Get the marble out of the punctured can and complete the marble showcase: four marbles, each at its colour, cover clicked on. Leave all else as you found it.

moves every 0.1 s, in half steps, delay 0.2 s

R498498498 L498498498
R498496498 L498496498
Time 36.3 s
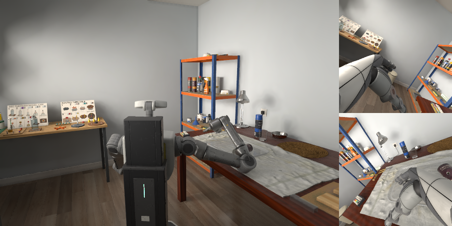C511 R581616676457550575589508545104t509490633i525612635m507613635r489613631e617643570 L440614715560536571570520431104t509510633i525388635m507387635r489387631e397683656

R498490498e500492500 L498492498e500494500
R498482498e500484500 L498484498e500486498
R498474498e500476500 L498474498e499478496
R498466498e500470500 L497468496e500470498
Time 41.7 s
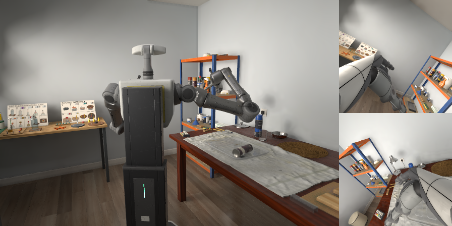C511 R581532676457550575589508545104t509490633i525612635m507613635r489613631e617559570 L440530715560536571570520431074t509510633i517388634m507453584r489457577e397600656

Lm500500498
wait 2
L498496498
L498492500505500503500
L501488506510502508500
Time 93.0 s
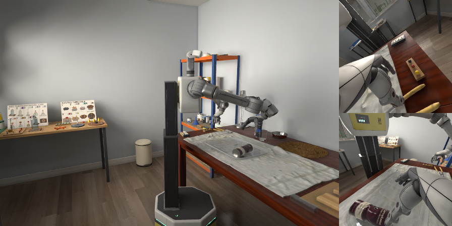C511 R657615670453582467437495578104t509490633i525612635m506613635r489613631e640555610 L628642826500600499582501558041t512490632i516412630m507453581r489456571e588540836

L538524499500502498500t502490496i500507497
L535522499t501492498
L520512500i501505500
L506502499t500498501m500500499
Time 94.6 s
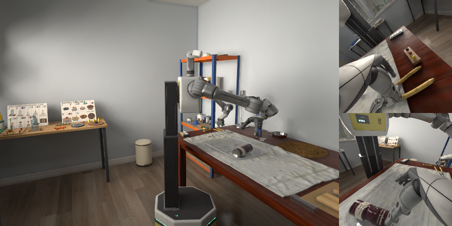C511 R657615670453582467437495578104t509490633i525612635m506613635r489613631e640555610 L639649826500600500583500556017t516472622i517426624m507453580r489457571e596548830

L540534498500502500500t500498499i500502499
L534534498500502500500t500499500i500501500
L518528497
L504522497
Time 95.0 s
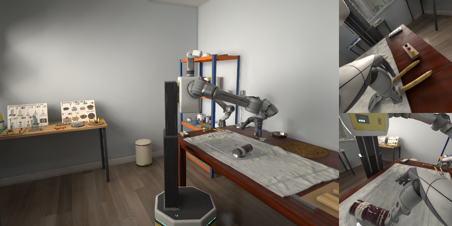C511 R657615670453582467437495578104t509490633i525612635m506613635r489613631e640555610 L645654827500600499584501555015t516471622i518427623m507453580r489457571e603556823

L498518498
L498518498
L498514498
hold
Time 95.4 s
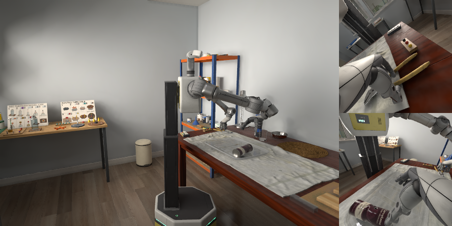C511 R657615670453582467437495578104t509490633i525612635m506613635r489613631e640555610 L647660827500600500584500554015t516471623i517427624m507453580r489457571e605561819

L497504496t500498500i500502500
Lt501495500i501505500
Lt501495500
Lt501494500i500504501
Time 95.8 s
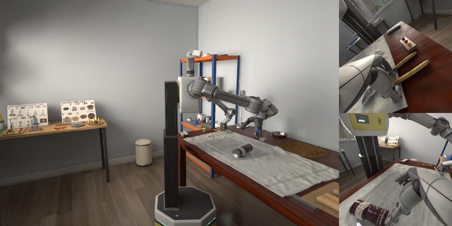C511 R657615670453582467437495578104t509490633i525612635m506613635r489613631e640555610 L647661827499600499584501554014t516470623i518428623m507453580r489457571e605562818

Lt501495500i500504501
Lt501495500i500505500
Lt501495500i500501500
Lt501494500
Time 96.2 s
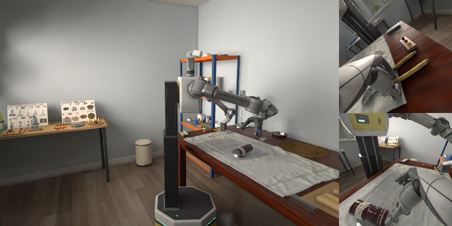C511 R657615670453582467437495578104t509490633i525612635m506613635r489613631e640555610 L647661827500600500584500554006t517465623i518432624m507453580r489457571e605562819

Lt501494500
Lt501496498i501505498
Lt501492496i502511496m500500498r500500497
Lt501487494i503516493m500500496
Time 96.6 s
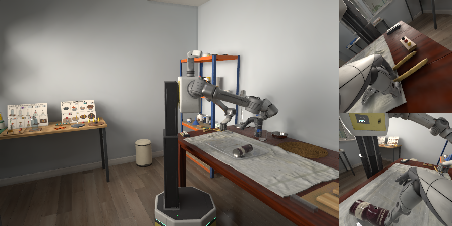C511 R657615670453582467437495578104t509490633i525612635m506613635r489613631e640555610 L647661827500600500584500554001t518460623i518432624m507453580r489457571e605562819

Lt501487495i503515493r500500497
Lt501488496i502514494m500500497r500500497
Lt501488496m500500497r500500497
Lt501488495m500500497r500500497
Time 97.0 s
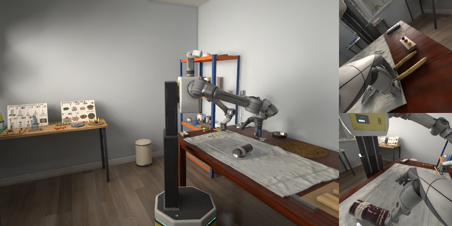C511 R657615670453582467437495578104t509490633i525612635m506613635r489613631e640555610 L647661826500600500584500554000t518458621i519436623m507453576r489457568e605562819

Lt501487495m500500497r500499497
L499498494t501484494i503516492m500500497r500499497
L506496477502500500500t502476488i505524485m500500497r500499497
L510496455t503475487i506525484m500499497r500499498
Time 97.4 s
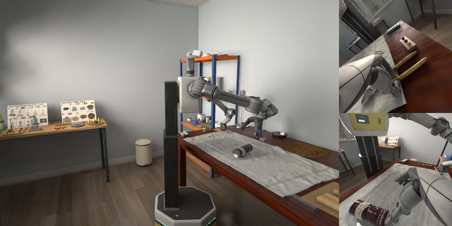C511 R657615670453582467437495578104t509490633i525612635m506613635r489613631e640555610 L647661826500600500584500554000t518458621i519436623m507453572r489456564e605562819

L506494444504500501500t503474487r500499498
L494490446506500501500t503475487m500499498r500499499
L478488451506500501500t503475487r500499499
L467484455509500502500t503475487
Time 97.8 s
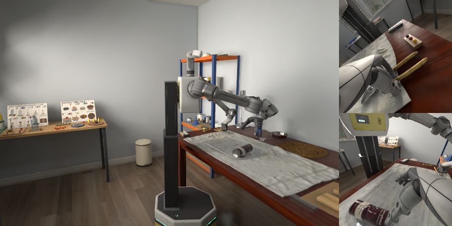C511 R657615670453582467437495578104t509490633i525612635m506613635r489613631e640555610 L648661818499600502584499554000t518457621i519437623m507452569r489454561e605559820

L461478459513500504500t503475488
L460472463517500505500t503475488e500460512
L459468467522500506500t503475488i506525484
L459466469522498506500t503475488
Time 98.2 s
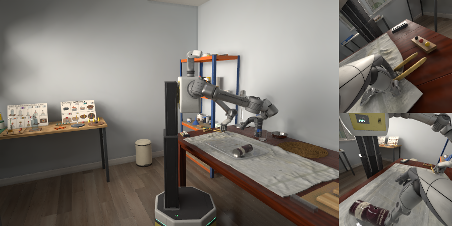C511 R657615670453582467437495578104t509490633i525612635m506613635r489613631e640555610 L641658810498599511584496554000t519457620i519436623m507452568r489454560e603551824

L460466471522496508500t503475488
L460464471524494508500t503475488
L461464469524494508500t503476488i506526483
L463464468522492508500t503476488
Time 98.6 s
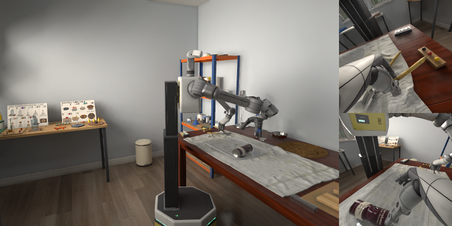C511 R657615670453582467437495578104t509490633i525612635m506613635r489613631e640555610 L633652804494596528584490554000t519457621i519436623m507452568r489454560e604543826

L464464470520492508500t503475487
L466462470518490509500t503475488
L467460468518488509500t503475488
L467458466518488509500t503475488
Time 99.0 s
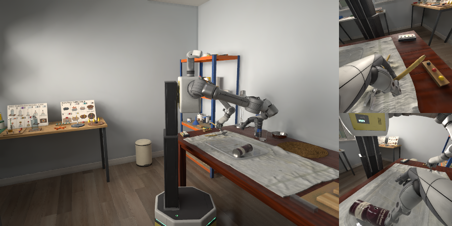C511 R657615670453582467437495578104t509490633i525612635m506613635r489613631e640555610 L625644799488590543581484556000t519457621i519436623m507452568r489454560e605538825

L468454459520484508500t503475487
L469450455520480510500t503475487
L470446451521476512500t503475487
L472446450521476512500t503475487
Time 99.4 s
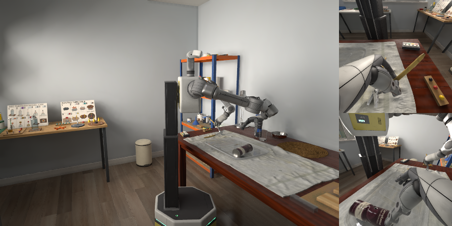C511 R657615670453582467437495578104t509490633i525612635m506613635r489613631e640555610 L618635792478582554576480562000t519457621i519436623m507452568r489454560e608535824

L476450450521474512500t503475487
L482454450517474513500t503475487
L491460451513472514500t503475487
L497466452511470514500t503475487e521502482
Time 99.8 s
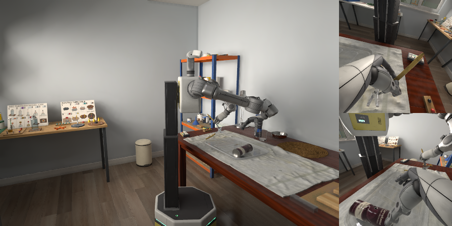C511 R657615670453582467437495578104t509490633i525612635m506613635r489613631e640555610 L612625782461570560566476571000t519457621i519436623m507452568r489454560e612533821

L499470451511468514500t503475487
L499470453511468514500t503475487
L499470453511470512500t503475487
L499470453511470512500t503475487
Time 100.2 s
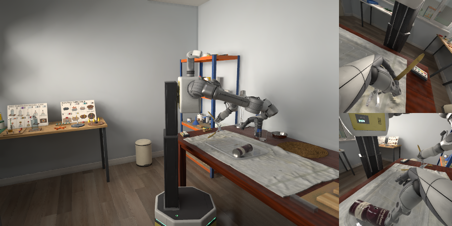C511 R657615670453582467437495578104t509490633i525612635m506613635r489613631e640556610 L611617772442560556552474582000t519457621i519436623m507452568r489454560e615533818

L499470453511470512500t503475487
L500470455511470512500t503475487
L506474458509470513500t503475487
L515478460505468513500t503475487
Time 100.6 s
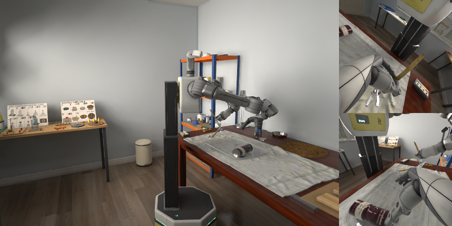C511 R657615670453582467437495578104t509490633i525612635m506613635r489613631e640555610 L610611763426549546536471589000t519457621i519436623m507452568r489454560e616534817

L522482465503468514500t503475487
L524484467501468514500t503475487
L524486467501468514500t503475487
L522486467501468514500t503476488
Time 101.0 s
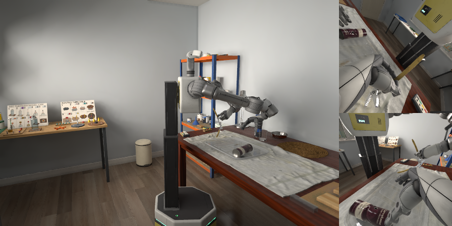C511 R657615670453582467437495578104t509490633i525612635m506613635r489613631e640556610 L614607754413539529518470594000t519457621i519436623m507452568r489454560e616536817

L524486467501468514500t503476488
L524486467501468514500t503475488
L522486467503468514500t503475488
L522486467503468514500t503475487
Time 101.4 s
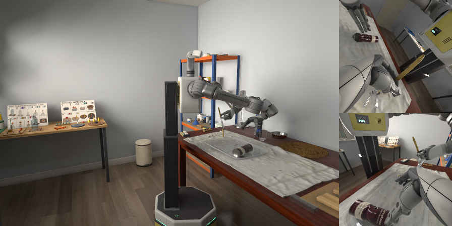C511 R657615670453582467437495578104t509490633i525612635m506613635r489613631e640555610 L619604746405529508499470595000t519457621i519436623m507452568r489454560e615539817

L522486467501468514500t503476487
L523486471500468512500t503476487
L526488475498468513500t503476488
L529490480496466511500t503476488
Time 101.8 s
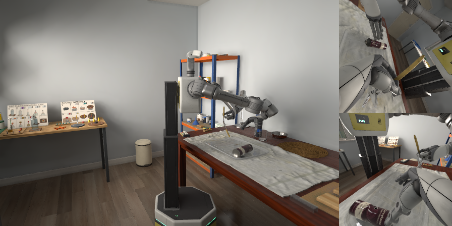C511 R657615670453582467437495578104t509490633i525612635m506613635r489613631e640556610 L624601739403519486480467592000t519456620i519436623m507452568r489454560e613541818

L531492482494466509500t503476488
L531492484494466509500t503476488
L531492482494466511500t503476488
L531490482494466511500t503476488
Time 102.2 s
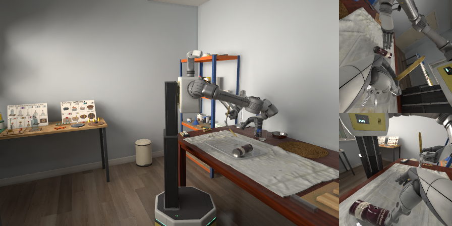C511 R657615670453582467437495578104t509490633i525612635m506613635r489613631e640556610 L632599734408510463462467586000t519456621i519436623m507452568r489454560e610544821

L529492482494466509500t503476488
R497500496t500501500i500498500m500498500r500498500 L529490482494466509500t503476488
R497506493t500507502i500496501 L529492482496466509500t503476488
R495514487t500502500i500499500m500499500r500499500 L529492480497466507500t503476488
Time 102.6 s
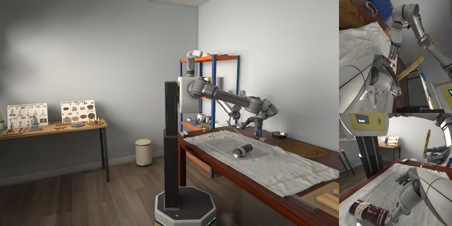C511 R657615670453582467437495578104t509490633i525612635m506613635r489613631e640556610 L639597730419501441445466576000t519456621i519436623m507452568r489454560e605547824

R497518482500502500500t500503501i500498501m500499500r500498500 L531490480498464502500t503476488
R497518482t500511502i500493502m500496501r500496500 L531490480500462502500t503476488
R497518482t500500499i500499500m500499500r500499500 L531490482502462502500t503476488
R497518484t500500499i500499499m500496500r500497500 L529492480502462500500t503476488
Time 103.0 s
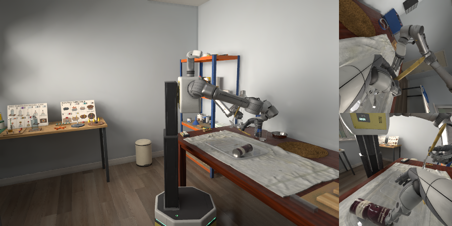C511 R657618668452582467438495578099t509494634i525609636m506611635r489610631e639558608 L647596725436496423429465561000t519456621i519436623m507452568r489454560e600549827

R497518484i500500498m500496499r500497500 L531492480502460500500t503476488
R495518485t500506501i500497500m500497500r500495500 L531490480502460502500t503476488
R495518483500502500500t500500499i500501500r500499500 L528490478504462501500t503476488
R497518482t500502499i500497500m500497500r500497500 L528490476504462499500t503476488
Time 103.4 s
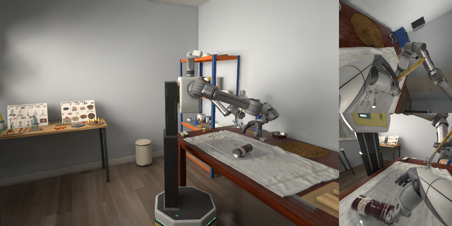C511 R657623665452582467438495578092t510497634i525605635m506606635r489606631e638560607 L656595721460497409416462538000t519456621i519436623m507452568r489454560e593554830

R497518484t500502500i500497500m500498500r500497500 L530490476502462500500t503476488
R497516484t500518501i500488501m500493500 L530490476502462500500t503476488
R496510491t500501500i500499500m500498500 L528490476502460500500t503476488
Rt500508500i500496500m500497500 L526490479502462500500t503476488
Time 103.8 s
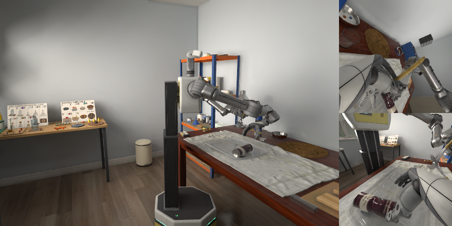C511 R657627662452581468439495579085t511501634i525602636m506603635r489602631e637562606 L664594716485499401409460514000t519456621i519436623m507452568r489454560e585568828

Rt499492499i500504499m500501500 L516492487502476500500t503476488
Rm500501500 Lt503476488
Lt503476488
Lt503476488
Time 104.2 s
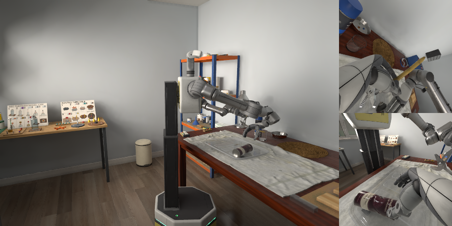C511 R656628661452581468439495579078t511505634i525599636m506600635r489602631e637562606 L669593713506500400409460494000t519456621i519436623m507452568r489454560e579582823

Ri500501500 Lt503476488
Lt503476488
Lt503476488
L497496496t503476488
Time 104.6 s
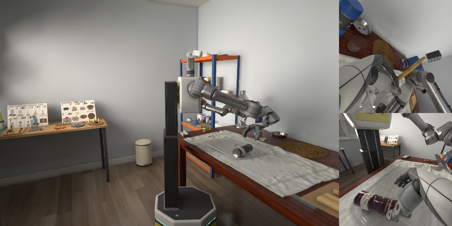C511 R656628661452581468439495579084t511501634i525601635m506601635r489602631e637562606 L669593713506500400409460494000t519456621i519436623m507452568r489454560e579582823

Lt503476488
Lt503476488
Lt503476488
Lt503476488
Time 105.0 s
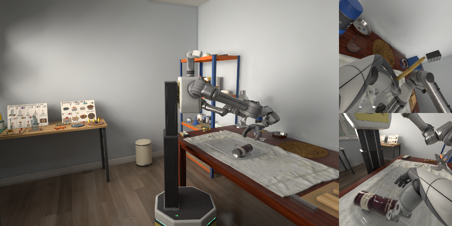C511 R656628661452581468439495579084t511501634i525601635m506601635r489602631e637562606 L669593713506500400409460494000t519456621i519436623m507452568r489454560e579582822

R495514495502502500500 Lt503476488
R488542488 Lt503476488
R482560483500504500500e489528504 Lt503476488
R482562483e489526508 Lt503476488
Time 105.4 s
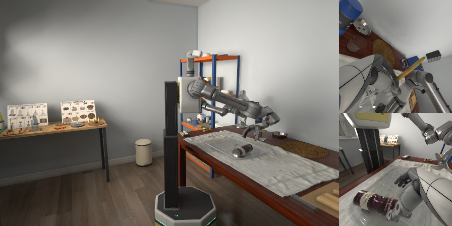C511 R656632660452582469439495579084t511501634i525601635m506601635r489602631e636564605 L669593713506500400409460494000t519456621i519436623m507452568r489454560e579582822

R485556487 Lt503476488
R486548490 Lt503476488
R490538492 Lt503476488
R491530494 Lt503476488
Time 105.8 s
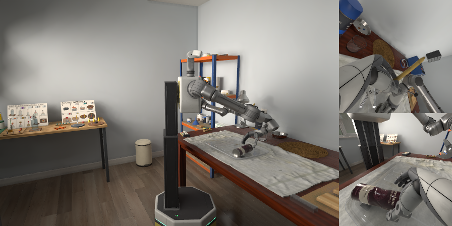C511 R653644658451581469441495580084t510501634i525601635m506601635r489602631e633570606 L669593713506500400409460494000t519456621i519436623m507452568r489454560e579582822

R493522495 Lt503476488
Lt503476488
Lt503476488
Lt503476488
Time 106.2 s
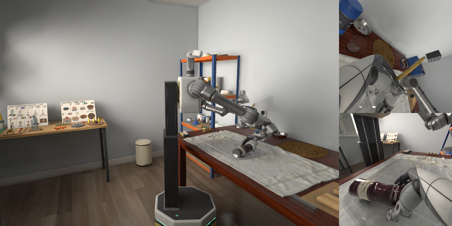C511 R652649657451581469441495580084t511501634i525601635m506601635r489602631e632573608 L669593713506500400409460494000t519456621i519436623m507452568r489454560e579582822

Rt501504500i500496500m500497500r500496500 Lt503476488
Rt501505500i500495500m500495500r500495500 Lt503476488
Rt501505500i500495500m500495500r500495500 Lt503476488
Rt501505500i500495500m500495500r500495500 Lt503476488
Rt501505500i500495500m500495500r500495500 Lt502476488
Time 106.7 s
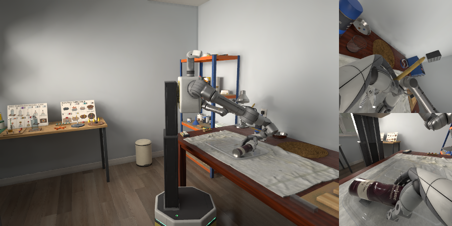C511 R652649657451582469440495580076t511505634i525597635m506597635r489598631e632573607 L669593713506500400409460494000t519456621i519436623m507452568r489454560e579582822

Rt501505500i500495500m500495500r500495500 Lt502476488
Rt501505500i500495500m500495500r500495500 Lt502476488
Rt501505500i500495500m500495500r500495500 Lt502476488
Rt500500501i500495500m500495500r500495500 Lt502476488
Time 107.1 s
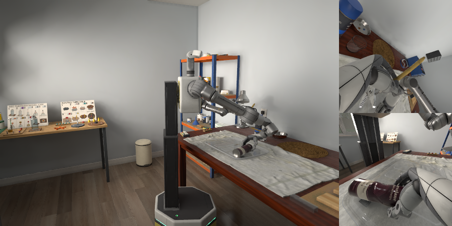C511 R652649657451582469440495580064t512511634i525591635m506591635r489591631e632573607 L669593713506500400409460494000t519456621i519436623m507452568r489454560e579582822

Rt500508500m500498500r500495500 Lt502476488
Rt502530495i499486498m500494498r500497500 Lt502476488
Rt505549486i498477495m500489497r500495499 Lt502476488
Rt506553482i498472494m500486497r500493499 Lt502476488
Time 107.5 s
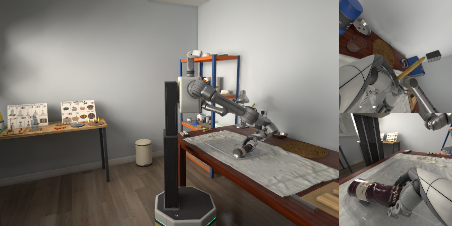C511 R652649657451582469440495580060t512512634i525587635m506588635r489587631e632573607 L669593713506500400409460494000t519456621i519436623m507452568r489454560e579582822

Rt506553481i498469493m500482496 Lt502476488
Rt506552481 Lt502476488
Rt506552481r500492499 Lt502476488
Rt506552481 Lt502476488
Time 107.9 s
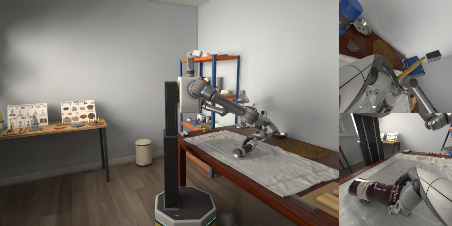C511 R652649657451582469440495580057t513515634i525587635m506588635r489588631e632573608 L669593713506500400409460494000t519456621i519436623m507452568r489454560e579582822

R498490498502504500500t506552481 Lt503472485i507530479
R498476498502506500500t506552481 Lt503471484i507531478
R500472498500514500500t506552481 Lt503471484
R502480500500526500500t506552481 Lt503471484
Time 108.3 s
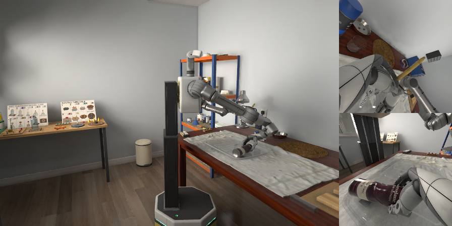C511 R652648657451582470442494581057t513515634i525587635m506588635r489588631e632572605 L669593713506500400409460494000t519456620i519436623m507452568r489454560e579582822

R502490500500534500500t506552481 Lt503471484
R502494500500538500500t506552481e487498462 Lt503471484
R504494499500538500500t505552481 Lt503471484
R504492499500538500500t505552481 Lt503471484
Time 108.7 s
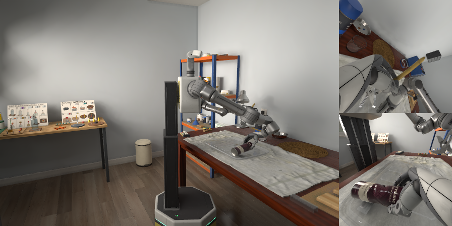C511 R652645658446582480458495591056t513515634i525586635m506588635r489588631e629571597 L669593713506500400409460494000t519456620i519436623m507452568r489454560e579582822

R500494500500538500500t505552481 Lt503471484
R500494500500538500500t505552481 Lt503471484
R502496500500538500500t505552481 Lt503471484
R502498498500538500500t505552481 Lt503471484
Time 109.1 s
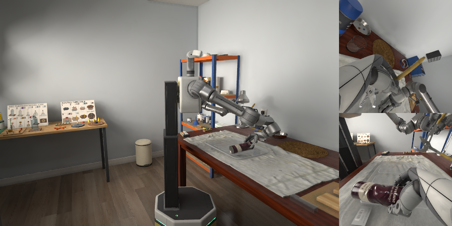C511 R653644659442582495485495599056t513515634i525586635m506588635r489588631e624571587 L669593713506500400409460494000t519456620i519436623m507452568r489454560e579582822

R502498498502538500500t505552481e474498458 Lt503471484
R500498500502538500500t505552481 Lt503471484
R500498500500538500500t505552481 Lt503471484
R500498500500536500500t505552481 Lt503471484
